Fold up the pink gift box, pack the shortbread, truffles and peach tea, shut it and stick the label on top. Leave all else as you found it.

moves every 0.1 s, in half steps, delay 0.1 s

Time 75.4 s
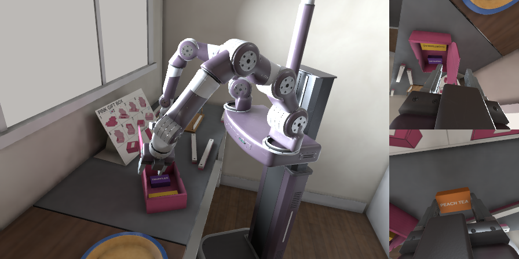C526 R471662543499600500525500597073e499541541 L470627422470588537406479473056e533529420

R507466396500532500500
R510488383500542500500
R512500377498546499500
R510500374498548499500
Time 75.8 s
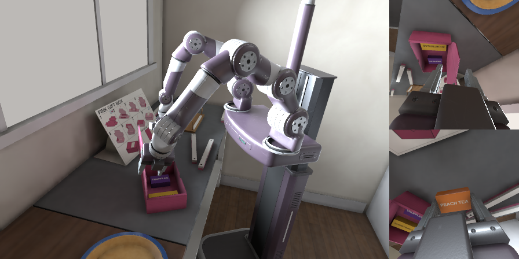C526 R473654523500600501545499589073e503534527 L470628422470588537406479473056e533529420

R510500374498548499500
R510502374498548499500
R509502372497548501500
R510500374499548502500
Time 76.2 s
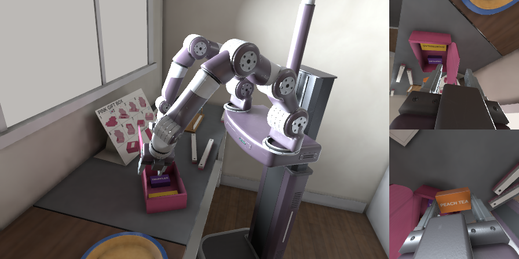C526 R474654496500600501573499568073e505536510 L470627422470588537406479473056e533529420

R510500376497548501500
R510502383497544501500
R508502399498536499500
R508500424498528499500
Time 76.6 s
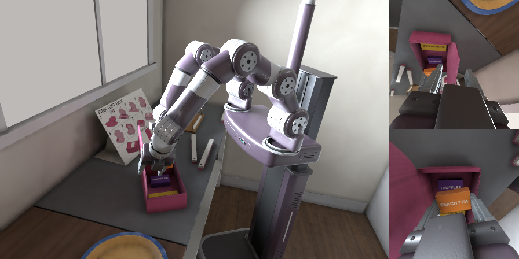C526 R476655471500600501591500540073e509541495 L470628422470588537406479473056e533529420

R505498457497516501500
hold
hold
hold
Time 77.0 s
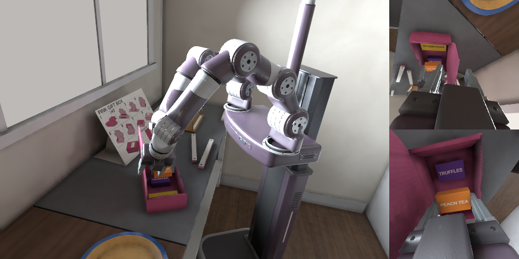C526 R477655460500600501596500528073e510544490 L470628422470588538406479473056e533529420

hold
hold
hold
R501500504
hold
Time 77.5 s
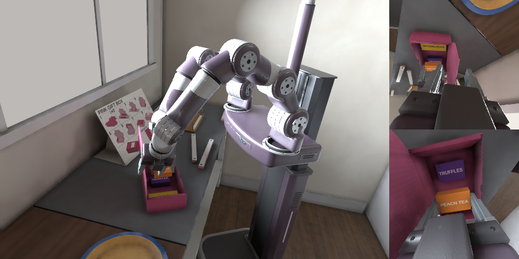C526 R477655460500600500596500528073e510544490 L470628422470588538406479473056e533529420

R501498503
hold
hold
R503536499
R503576497
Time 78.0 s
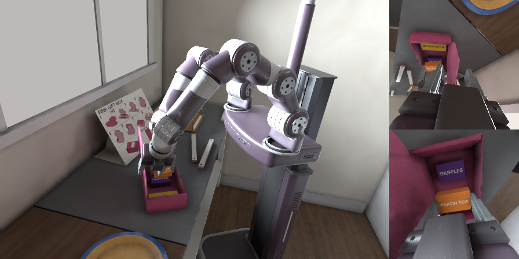C526 R476655460500600500596500528073e510544490 L470628422470588538406479473056e533529420

R503594499
R502588501
R503570503
R503548503499500502508
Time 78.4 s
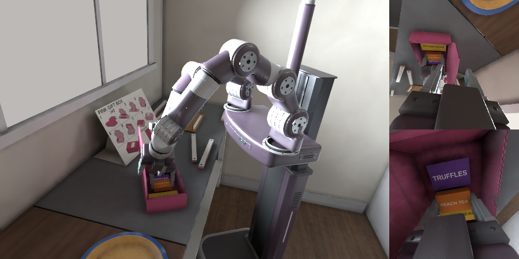C526 R477674460500600501596500528073e506558486 L470628422470588538406479473056e533529420

R501522503
R501506503
R501500503498500499500
R501492503
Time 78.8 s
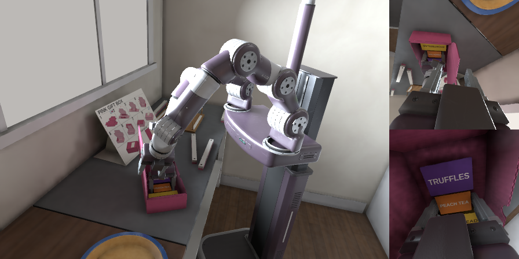C526 R477679460500600500596500528081e505563485 L470628422470588538406479473056e533529420

R502454501
R502410501
R502384505500502500500
R504384518498506499497
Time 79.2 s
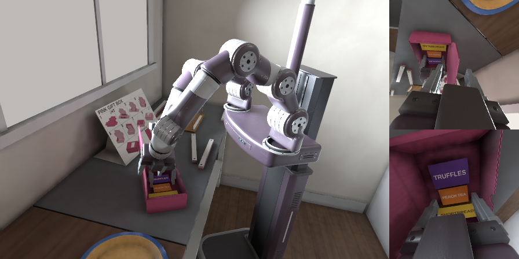C526 R477667460500600500596500528081e507556487 L470628422470588538406479473056e533529420

R497406552491516497500
R485432586483526494488
R477452608477532494500
R473458618475536493484
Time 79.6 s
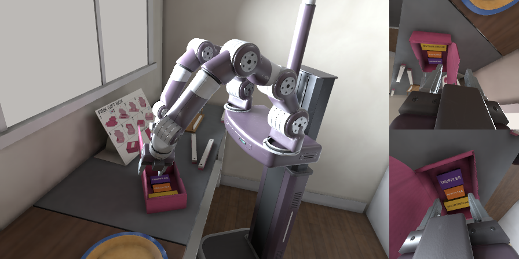C526 R475649472501600490599500515066e509538498 L470628422470588538406479473056e533529420

R473458618475536493500
R472458615475538493485
R469462612475538493500
R459466598473540493485
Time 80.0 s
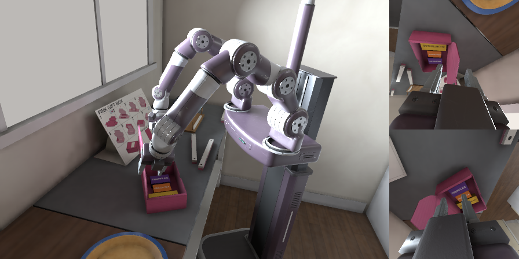C526 R469641496500596471599496489035e508530520 L470627422470588538406479473056e533529420

R438480557467548492500
R416496515463554491479
R416504492467548492500
R430504488474540495500
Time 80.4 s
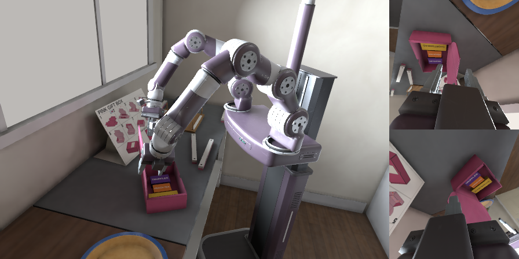C526 R454638506492586450589484458000e504533534 L470627422470588537406479473056e533529420

R460500492484524498500
hold
R501496498
hold
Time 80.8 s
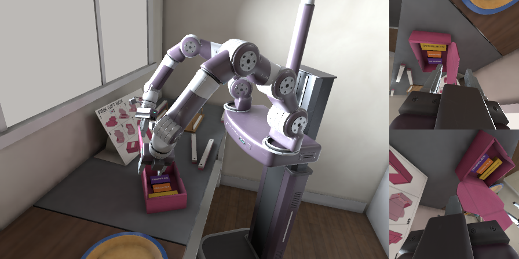C526 R447638505486581443583478448000e500539537 L470627422470588537406479473056e533529420

L499504504
L486528527508502503500
L476554551515506505497
L476566557520506505500
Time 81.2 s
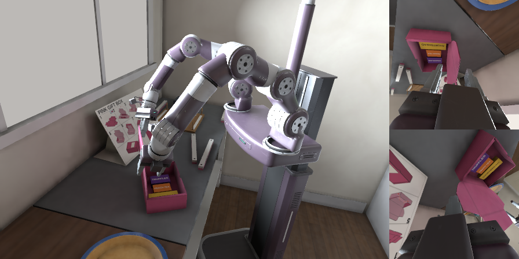C526 R447638504486581443583478448000e500539537 L468631426470586541406479474056e531531420

R503500499 L483562549519504507500
R501506490 L501536532513502505487
R503512480 L519512517505500504463
R505512479 L525502509
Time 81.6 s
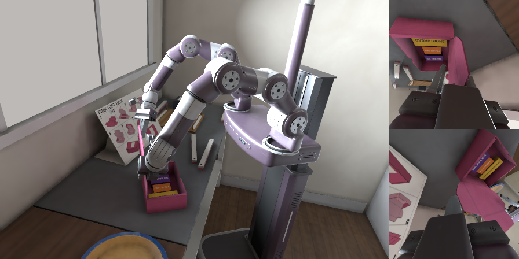C526 R447639503486581443583478448000e499539536 L465642434469580551406480474026e524542420

R507508481 L523502506500500500484
R509504482 L516500503
R509502482
R510498484 L502498501
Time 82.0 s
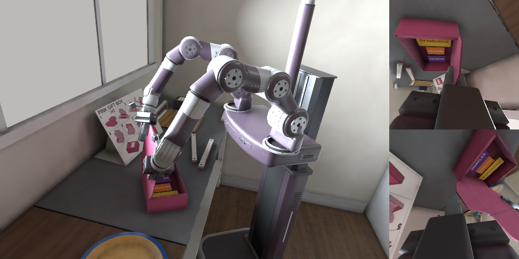C526 R448641499486581443583478448000e499541534 L469642435469580551406480474007e526540420

R511498487
R516500491
R521502495
R525502496
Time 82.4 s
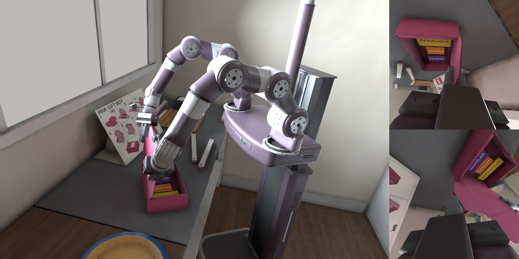C526 R450642497485581444583479448000e500540532 L469642435469580551406480474007e526540420

R527504497
R529504495
R532504494
R533504490
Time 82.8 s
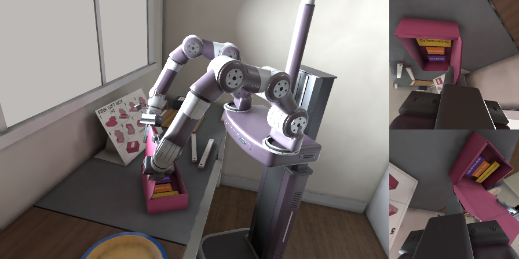C526 R455643497485581444583479448000e502539532 L469642435469581551406480474007e526540420

R532506486500496500500
R521508482499480508500
R507508479500462519520
R492504476501448528500
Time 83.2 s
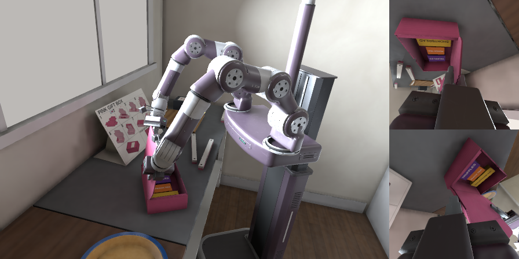C526 R459644494487581443588483456000e503539531 L469642435469581550406480474007e526540420

R482498468501436534540
R486492457501426539530
R498488451503424539500
R509490457501440532500
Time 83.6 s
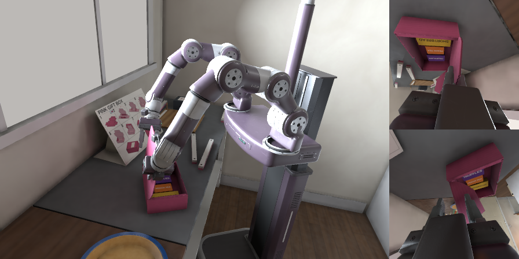C526 R456644487496580440600507502050e501543528 L469642435469580551405480474007e526540420

R513492462500460523485
R507494468500480513500
R500494477499492504486
R495496483500492500500
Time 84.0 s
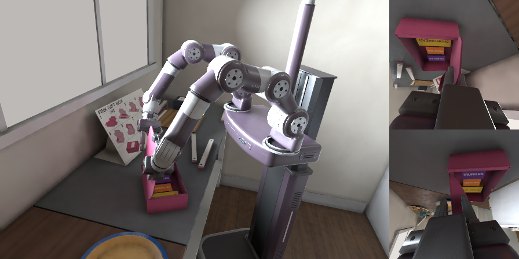C526 R458643480500581441594521528023e501543524 L469642435469581550406480474007e526540420

R491494488502490501479
hold
R499496497500498500500
hold
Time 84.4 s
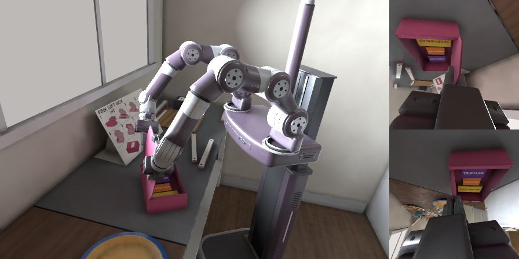C526 R456642478503581442592520534007e500544522 L469642435469580550406480474007e526540420

L502500505500500500519
hold
R502498501
hold
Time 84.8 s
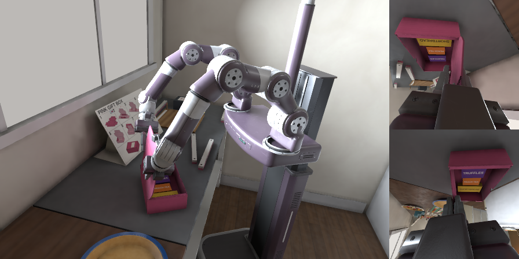C526 R456642478504581442592520534007e500544522 L469642436469581550406480474026e526540421

L504492495497500501500
L515464476490498499500
L529438455483494494505
L532438445489484490500
L526454445498470487500
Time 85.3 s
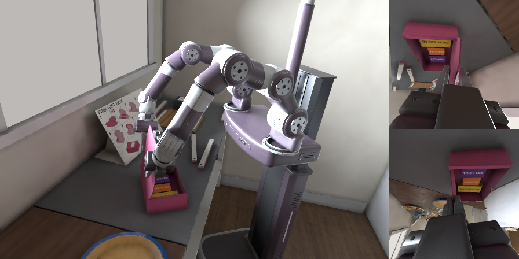C526 R456642478504581442592520534007e500544522 L472636431469584544406479473031e530533421

L514482448511454481500
L506506453522442478489
L503520456529436478500
L502520458530434481488
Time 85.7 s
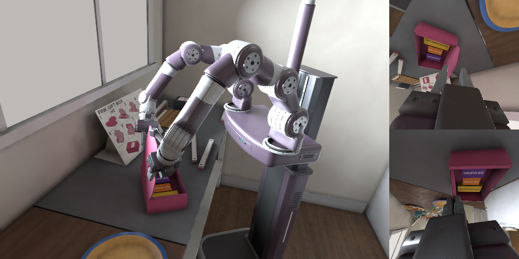C526 R457642478504581442592520534007e500544522 L475631420467585540417494445022e534530417

L503518461527436482500
L503522467525444483490
R502498501 L497532490515464488500
L492538512506484496500
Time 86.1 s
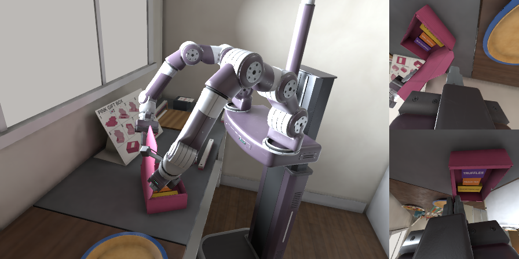C526 R457642478504581442592520534007e500544522 L475636411460582541450518415000e534534410

L492526516
L497508508500498500500
hold
hold
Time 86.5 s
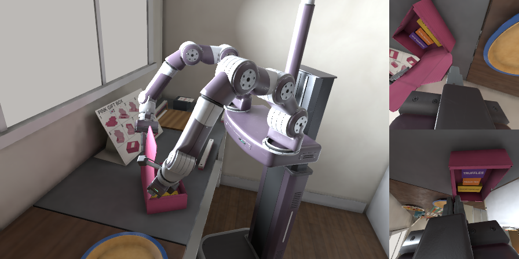C526 R456642478504581442592520534007e500544522 L473642413458581541457522412000e531538410

hold
hold
L501496503
hold
hold
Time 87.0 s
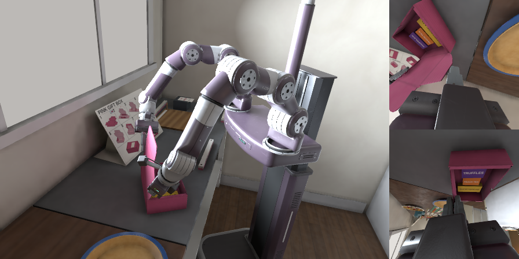C526 R456642478504581442592520534007e500544522 L473642413458581541458522412000e531538410

hold
L497498508
L495500515500498500500
L496500518
L500498519
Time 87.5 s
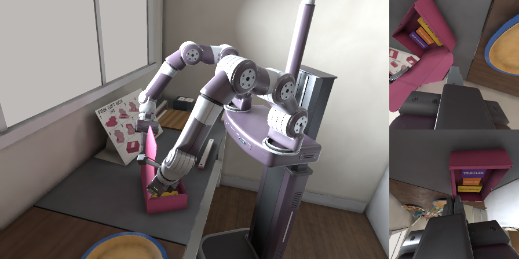C526 R456642478504581442592520534007e500544522 L472642414458581541458522412000e531538411

L506498519
L512500519
L519502519
L521504520
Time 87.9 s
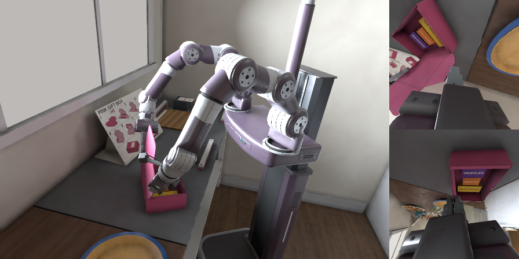C526 R456642478504581442592520534007e500544522 L473642416458582539459521411000e531537412

L522504522
L522504522
L520504526
L520504528501504503500
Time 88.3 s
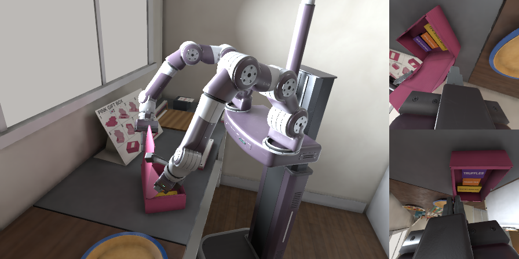C526 R456642478503581442592520533007e500544522 L478643420458582540459522412000e533536413

L510506527495520509500
L497508520488538515520
L478504515484554522500
L466498518482564528540
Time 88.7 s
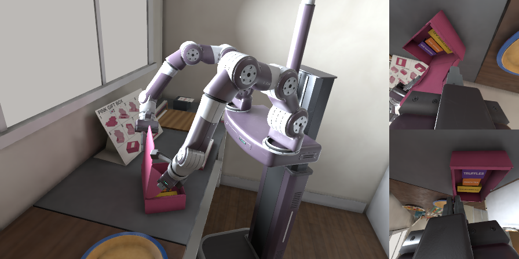C526 R456642478503581442592520533007e500544522 L479644424459581542446515417000e532537415

L465492528478572533530
L473488539475576534500
L483490543480562527500
L491492539487542519485
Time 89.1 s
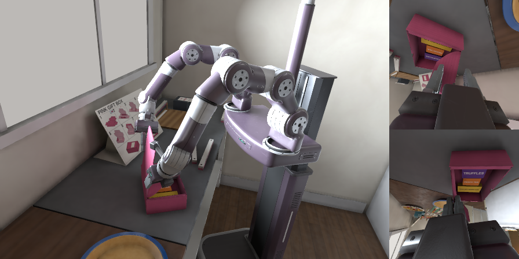C526 R456642478504581442592520534007e500544522 L472644429465580548412489454050e528540417

L489494530495520509500
L487494519499506504479
L487496512500506500500
L489496507498510499490
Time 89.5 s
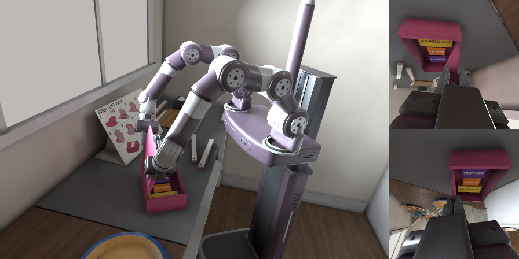C526 R456642478504581442592520534007e500544522 L470643436468581550406479474021e527540421

L493496502498508499479
hold
hold
hold
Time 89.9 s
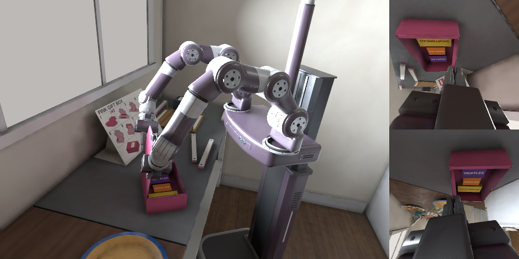C526 R456642478504581442592520534007e500544522 L468642436472581551404480480008e525541421

hold
hold
L506500500502492501500
L511502498504486501516
L518502491
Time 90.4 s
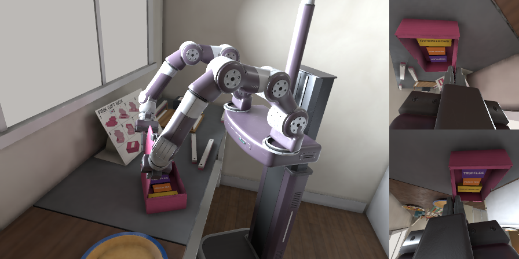C526 R456642478504581442592520534007e500544522 L468642436471581551405480478008e526541421

L518500479501496503526
L514498460
R502498501499500504500 L508490448498498499513
R510502501495500515500 L501452449491498495500
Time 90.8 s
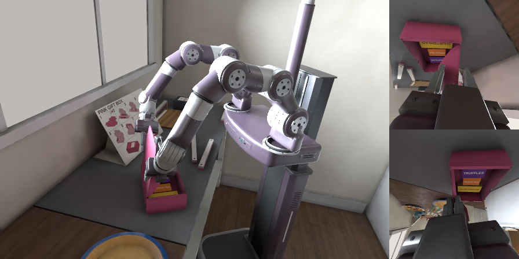C526 R456642478504581442592520534007e500544522 L471643432468580550406479474045e528540418

R521506505491500526500 L494414462481496489518
R530510511487500536500 L488392487463494479500
R534514512488500540500 L480394514451492470516
R531520513488500540500 L480426557461492478500
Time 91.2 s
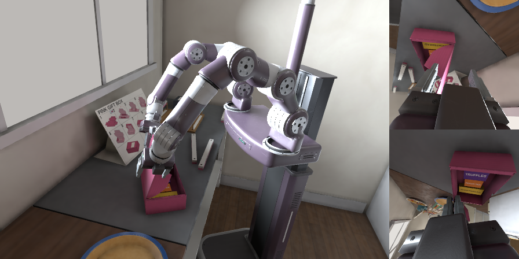C526 R460643478490577437587538532007e506543524 L470628424474589538405483473076e532530421

R528522510489498538500 L488462595478496490500
R523522508492498533500 L502494615
R517518506495498526500 L513508613
R509512503497500514500e505516504 L525520591
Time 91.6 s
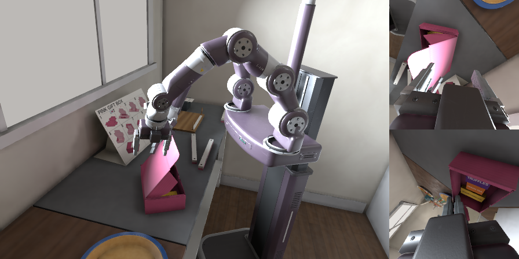C526 R465647480469565431572564527007e516549527 L468619441482597519405488473092e534522437

R506506502 L529526568
L522518535
L511506512
hold
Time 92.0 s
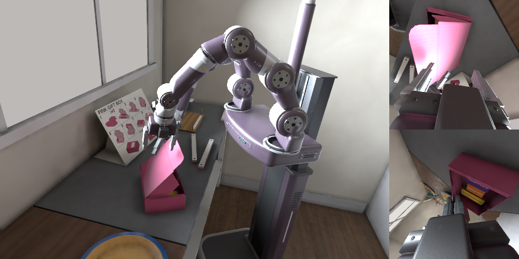C526 R466648481464561429568569525007e517551527 L473623455482596519405488473092e535522444

hold
L514512509500502500500
L526526516500504500500
L531532515
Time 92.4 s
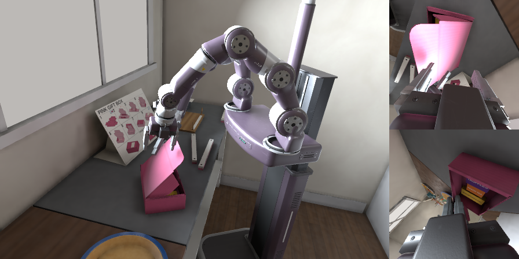C526 R466648481464561430568569526007e517551527 L474624456482596520404488473092e535522444

L527530507
L528538506
L526544505
R500498500 L516550502
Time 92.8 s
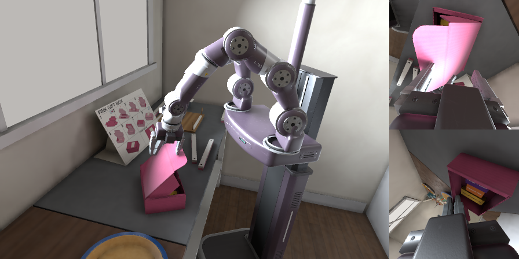C526 R466649481464561429567570525007e517552527 L479631458482596520404488474092e534523445

L504548499
L491542495
L482536491
L475528491
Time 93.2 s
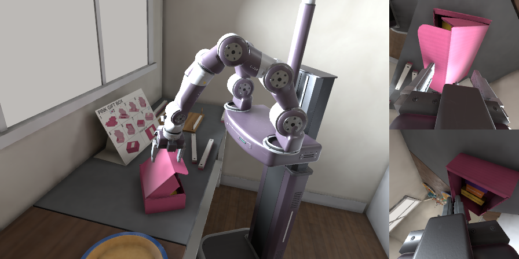C526 R466649481463560429567570525007e517552527 L480640459483596520404489474092e530528445

L477520492
L508506501
L542494508499502504472
R504500501499506497500 L551480512
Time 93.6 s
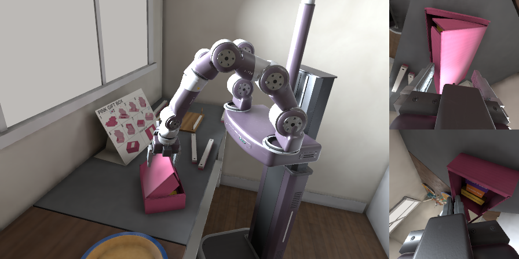C526 R466649481464561429568569525007e517551527 L477643458484597520404489474092e527532445

R504500506495510496517 L543472511499500502467
R505504515495508496500e495504507 L525478507
R502504524498504499529e492504512
R489500537e486498521 Le500500500
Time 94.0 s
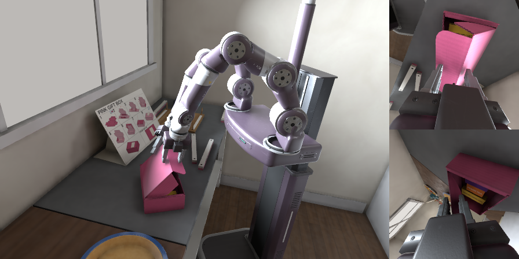C526 R466649482462560430570568520024e517552528 L486639460482596520404488475055e534526446

R479492548501500498513
R462482553506500489500
R446476551512502479516
R424482528521506463500
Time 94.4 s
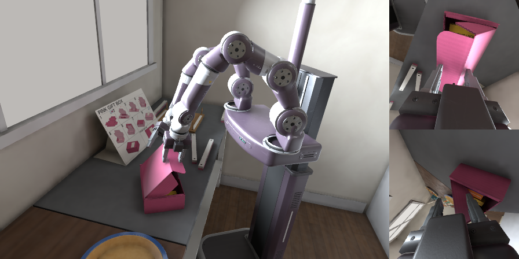C526 R462648492463562430572566521058e513550533 L486639460483596520404488475055e534526446

R407490505530508451511
R396496487535508449500
R397502479534508452509
R420520457524508468500
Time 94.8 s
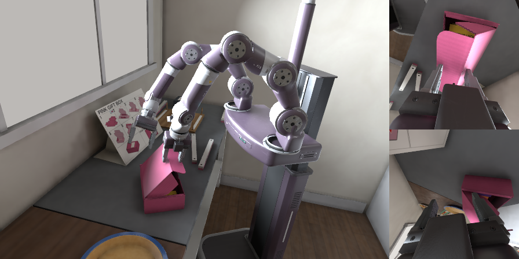C526 R443646494485582445590535527084e497546530 L486639460483596520404488475055e534526446

R449538429512506485500
R470548405503502497500
R483548397
R504544391
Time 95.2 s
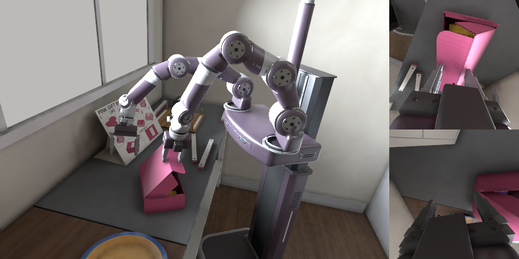C526 R430653482497590456595516527093e487560519 L486639460483596520404488475055e534526446

R524538390
R536532392
R540528399
R539522420
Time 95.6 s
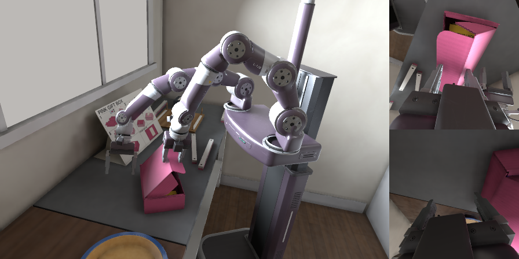C526 R433662459497590456595517527093e488571506 L486639460483596520404488475055e534526446

R536516445
R523506470
R510500489
hold
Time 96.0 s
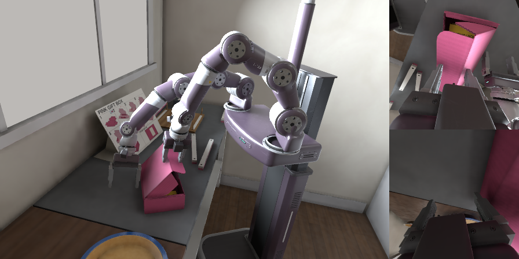C526 R440666447496589455595517527093e491574499 L486639460483596520404488475055e534526446

hold
hold
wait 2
R504496499
hold
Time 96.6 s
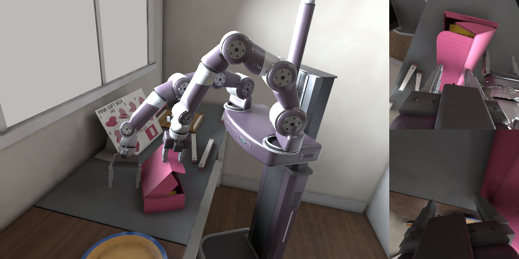C526 R440666447496589455595518527093e491574499 L486639460483596520404488475055e534526446

hold
hold
R515498493 L497514501
R526498488 L493530502500500500505
